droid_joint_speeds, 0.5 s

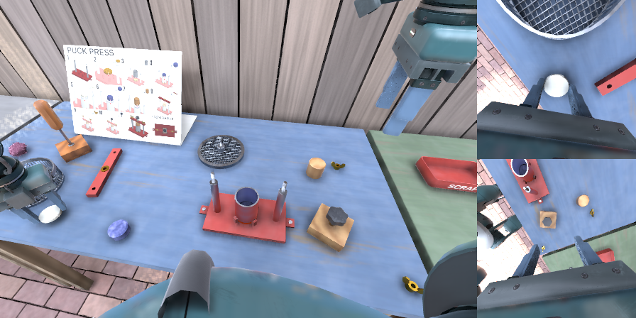R joints 146 66 -117 117 -59 103 -11, 336 -296 1156, 0 -1 -100, 87 -49 0, 68. L joints 102 65 -121 93 -86 70 -125, 456 401 880, -1 0 -100, 50 -87 0, 46. Torso joints 397. Base. Camera 109 -15 1328, 70 -13 -71, -18 -98 0

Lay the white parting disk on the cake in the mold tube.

[0.00, 0.00, 0.00, 0.00, 0.00, 0.00, 0.00, 0.38, 0.16, -0.15, 0.15, 0.43, 0.02, 0.23, 0.57, 0.62, 0.000, 0.000, 0.000, 0.000]
